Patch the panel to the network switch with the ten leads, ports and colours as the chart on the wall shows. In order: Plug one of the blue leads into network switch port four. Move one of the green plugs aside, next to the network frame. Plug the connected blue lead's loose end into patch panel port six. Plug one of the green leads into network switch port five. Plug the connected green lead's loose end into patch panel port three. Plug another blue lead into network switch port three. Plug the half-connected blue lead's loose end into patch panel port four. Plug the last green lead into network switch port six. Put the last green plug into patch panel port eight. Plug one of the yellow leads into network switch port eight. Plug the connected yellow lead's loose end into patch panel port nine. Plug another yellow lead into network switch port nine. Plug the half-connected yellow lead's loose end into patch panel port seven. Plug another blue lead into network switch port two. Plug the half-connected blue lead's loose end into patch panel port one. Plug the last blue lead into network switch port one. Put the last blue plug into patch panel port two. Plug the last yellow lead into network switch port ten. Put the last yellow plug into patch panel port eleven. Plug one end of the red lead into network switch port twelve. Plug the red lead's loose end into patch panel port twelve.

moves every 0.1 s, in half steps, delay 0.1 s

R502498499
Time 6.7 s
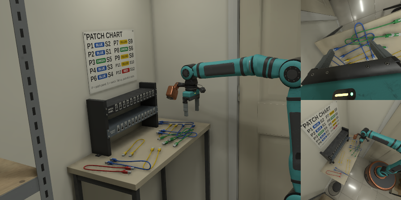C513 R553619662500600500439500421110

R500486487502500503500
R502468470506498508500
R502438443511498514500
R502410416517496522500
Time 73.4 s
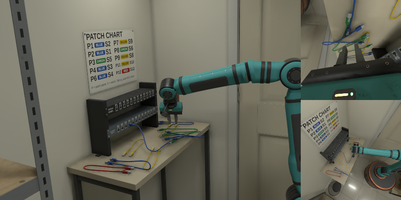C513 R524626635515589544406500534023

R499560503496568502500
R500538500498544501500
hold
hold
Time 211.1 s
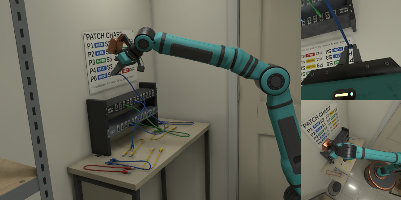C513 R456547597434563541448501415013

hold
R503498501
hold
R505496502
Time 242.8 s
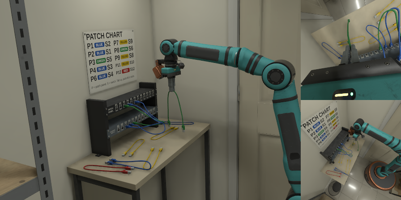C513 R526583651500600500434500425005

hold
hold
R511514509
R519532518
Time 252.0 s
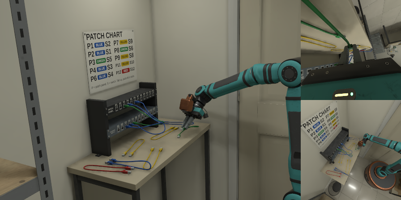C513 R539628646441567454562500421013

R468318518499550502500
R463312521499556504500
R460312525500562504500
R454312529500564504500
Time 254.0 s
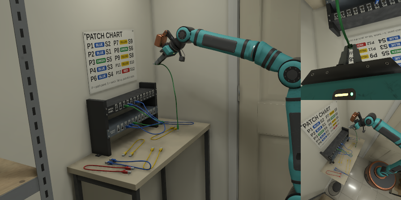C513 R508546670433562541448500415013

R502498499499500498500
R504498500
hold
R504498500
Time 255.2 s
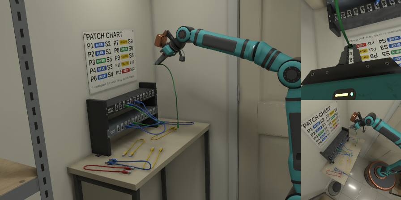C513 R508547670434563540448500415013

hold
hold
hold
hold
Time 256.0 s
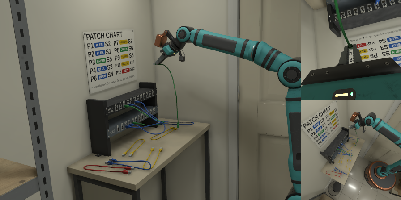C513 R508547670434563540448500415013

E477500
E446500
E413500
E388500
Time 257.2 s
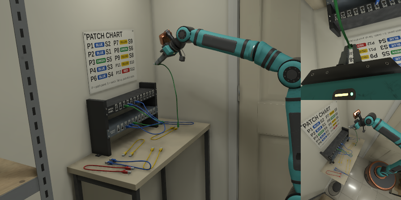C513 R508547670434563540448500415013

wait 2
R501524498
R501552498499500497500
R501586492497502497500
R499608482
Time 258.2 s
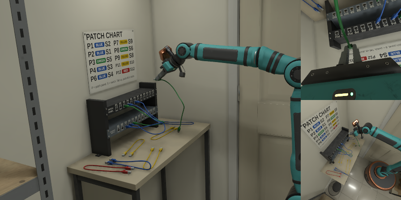C513 R507573664435565540448500415013

R489646456
R489652466
R486658478
R481656483
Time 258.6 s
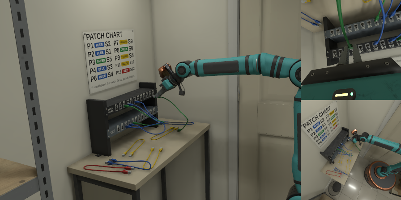C513 R505597658436565540447500415013

R464642473
R446620459
R424582440
R409550429
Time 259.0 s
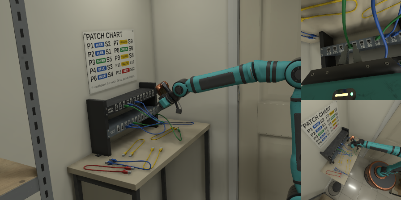C513 R497617653436565540447500415013

R409522438
R420508453
R447502472
hold
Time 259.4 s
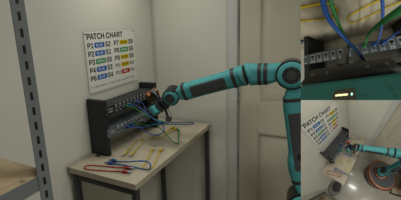C513 R484620645436566540447500415013

hold
hold
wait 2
R499498502
R496498505
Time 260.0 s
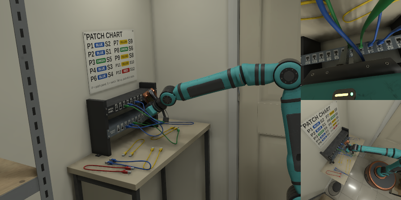C513 R483620644436565540447500415013

R492498507
R490496508
R490496508
R488496508
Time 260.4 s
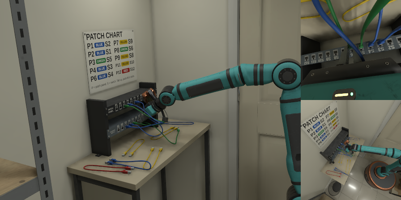C513 R481620645436566540447500415013

R488498508
R488498508
R490498507
hold
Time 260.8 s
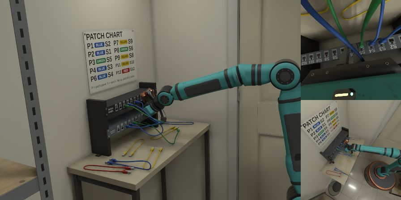C513 R479621646436565540447500415013

hold
R497496503
hold
hold
R494496504
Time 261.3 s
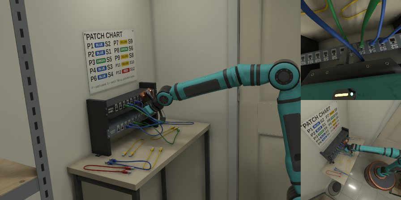C513 R479621647436565540447500415013

R488498508
R484498511
R483498510
R484498511
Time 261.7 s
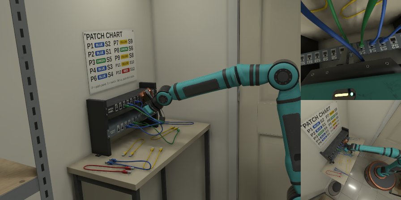C513 R477620647436565540448500415013

hold
R497498503
R500498500
R503498497
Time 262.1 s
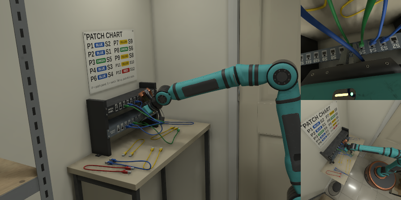C513 R477620648436566540447500415013

R506498496
hold
hold
hold
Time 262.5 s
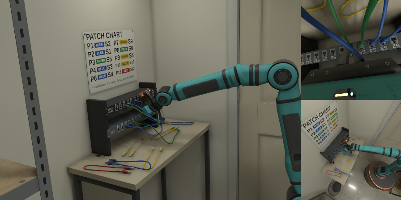C513 R477621647435565540447500415013

R505498498498500499510
R506494496
R514476493
R521458496
R544452520
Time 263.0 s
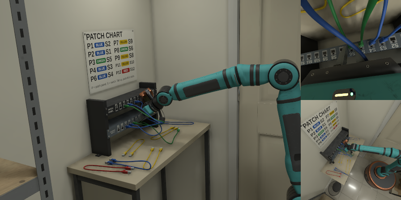C513 R478619647435565540448500415023

R568456550498502499500
R590468578499510497500
R604478586497520497500
R603488569494538493500
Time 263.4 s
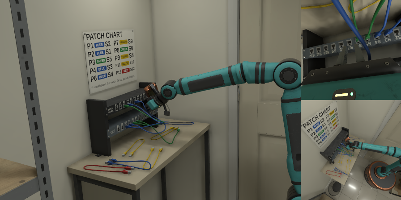C513 R489613654437566541445500416023

R596498545491556490500
R589504525490570488500
R588506513489582488500
R590506508488590489500
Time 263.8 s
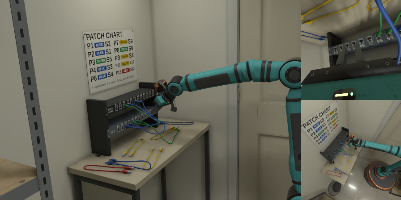C513 R503613662453571553424499435023

R592506505487596491500
R592508503484598492500
R593508502483600494500
R593508502483600496500
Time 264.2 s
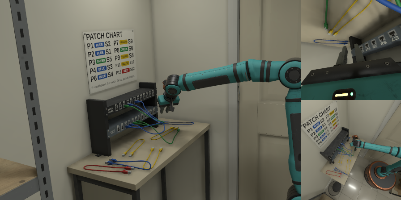C513 R517615663486577562402499479023

R592508499482596498500
R581508500484586499500
R567506498487570502500
R547502500490550501500
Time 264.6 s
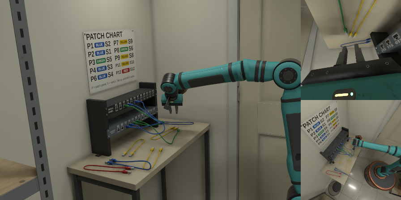C513 R531616663515583554404499528023

R527500499494530500500
hold
hold
hold
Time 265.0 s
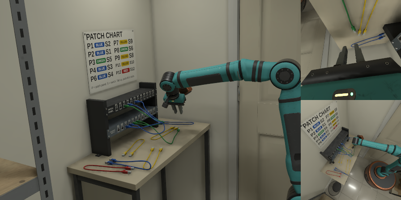C513 R535617663523585548410500544023

hold
E501500
E518500
E547500
E581500
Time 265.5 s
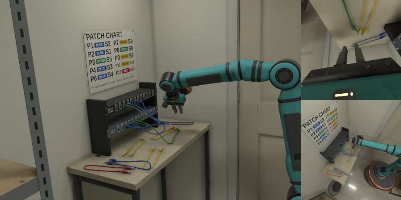C513 R535617663524585547410500545023

E608500
E620500
E614500
E590500
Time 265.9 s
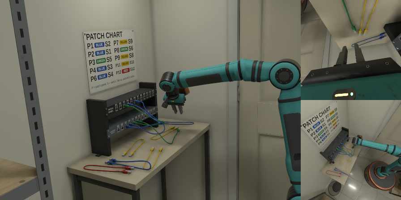C513 R535617663524585547410500544023

E555500
hold
hold
hold
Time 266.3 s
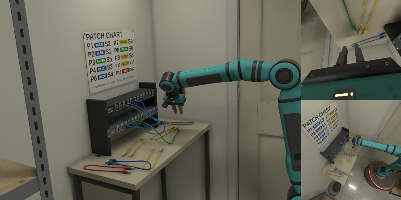C513 R535617663524585547410500544023

hold
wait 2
R502522508504490504500
R501550520511480508500
R501588535517468516500
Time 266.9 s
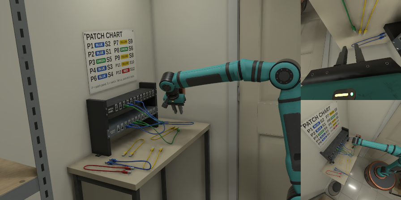C513 R535618664522585549409499542023

R500612544520462520500
R498618544516466517500
R498608539511476513500
R496588530
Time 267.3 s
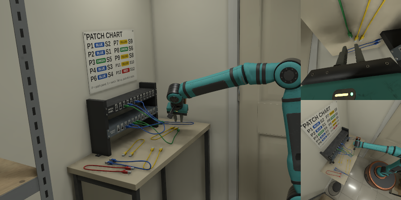C513 R535635670505581559404488525023

R497568521
R499540513
R501520506502500502477
hold
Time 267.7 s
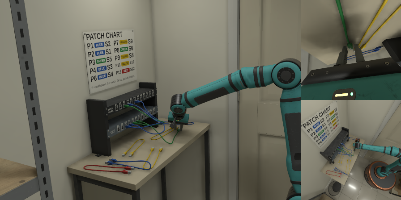C513 R534646674501580560403485521022

hold
hold
hold
hold
R500474500498498500500
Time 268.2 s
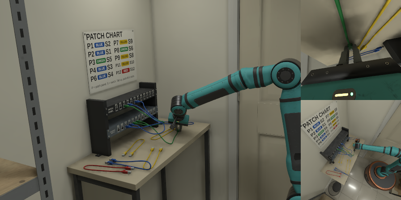C513 R534646674501579561404485521013

R498446500498494498500
R493408497498482498500
R487382495499468496500
R474360491499444494500
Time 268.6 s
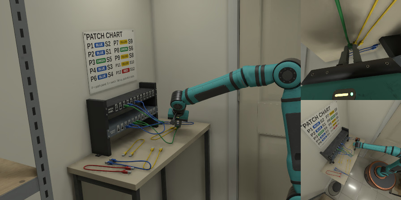C513 R533635674497580560402486514013

R462348489499422492500
R455340487499408490500
R453338484500402490500
R439346480504402490500
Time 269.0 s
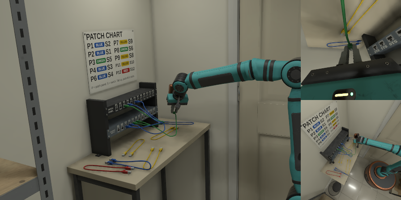C513 R526612672477582553405492471013

R425356471505402491500
R404386460505412494500
R385420449505426496500
R377454441503440497500
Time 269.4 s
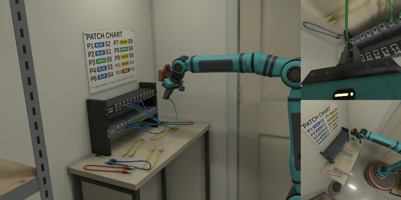C513 R513592667459582539429498430013

R372478438503452497500
R390500449502466499500
R414518462502478499500
R445524480500488500500
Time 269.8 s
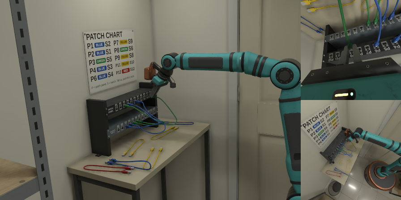C513 R495591659452582531446500416013

hold
hold
hold
hold
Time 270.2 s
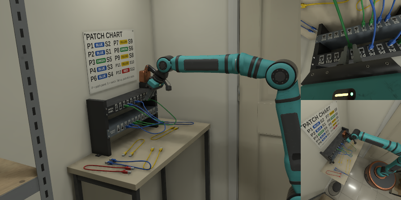C513 R491593658452582529448500415013

hold
R498496501501500502500
R495494503502498503500
R490494506501498506500
R489494509
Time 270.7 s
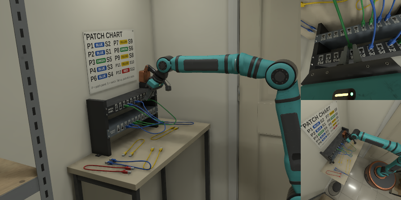C513 R490593658450582529449500414013

R489496509
R488496507
R488498507
R488498507
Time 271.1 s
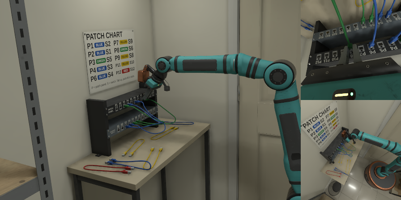C513 R488593660449581529449499414013

R490498506
hold
hold
hold
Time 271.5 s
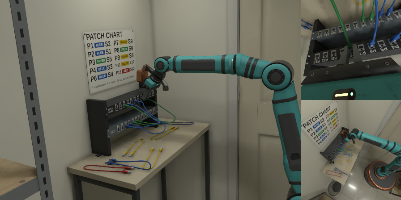C513 R487593660449581529449499414013

R493498504
R489498509
R486498511
R484498512
hold
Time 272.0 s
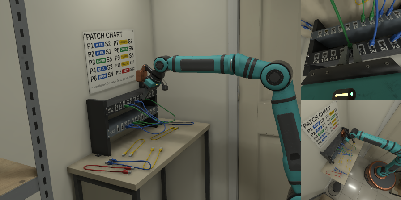C513 R486593661450582529449499414013

hold
R495498503
R500500500
R503500498
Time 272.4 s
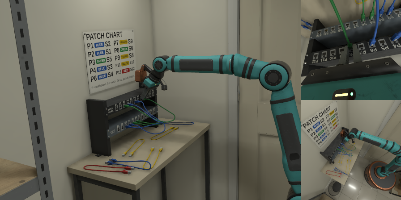C513 R486593661450582529449499414013

R505500497
hold
R505498497
hold
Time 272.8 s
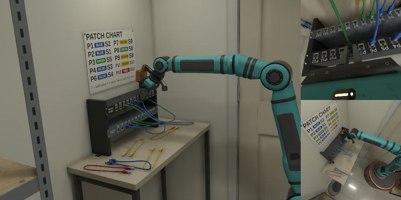C513 R486593661449581530449499414013

hold
R503496498500500500500
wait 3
R503496498500500500510
hold
hold
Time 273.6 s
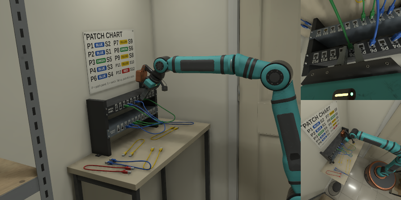C513 R486593661449580530449499414023

hold
R508492498
R520474490
R539462488499510498500
R563464497497534495500
